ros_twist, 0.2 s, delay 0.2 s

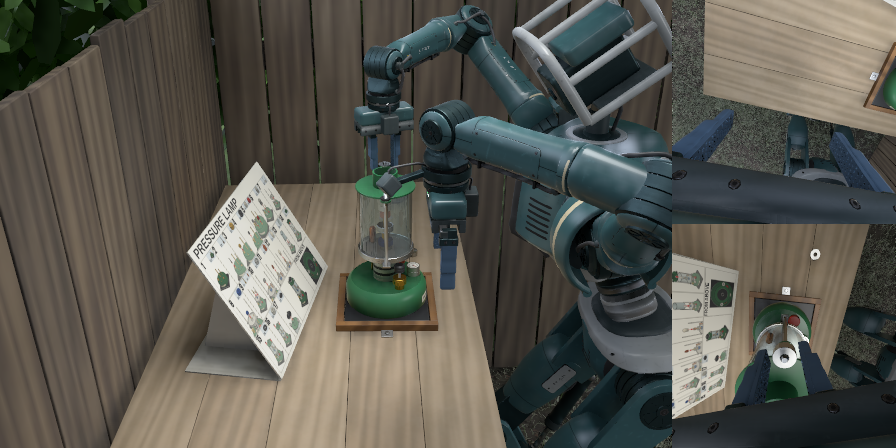R 395 -190 299, 0 0 -100, -95 -32 0, 33. L 314 273 332, 0 0 -100, 0 -100 0, 110. Base. Camera 413 1234 881, 5 -89 -45, -100 -4 -4

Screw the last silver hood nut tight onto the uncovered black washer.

right_twist: {linear: {x: 0.001, y: 0.000, z: 0.086}, angular: {x: 0.00, y: 0.00, z: 0.00}}
right_gripper: {position: 0.040}
left_twist: {linear: {x: 0.000, y: 0.000, z: 0.000}, angular: {x: 0.00, y: 0.00, z: 0.00}}
left_gripper: {position: 0.110}
cmd_vel: {linear: {x: 0.000, y: 0.000}, angular: {z: 0.00}}
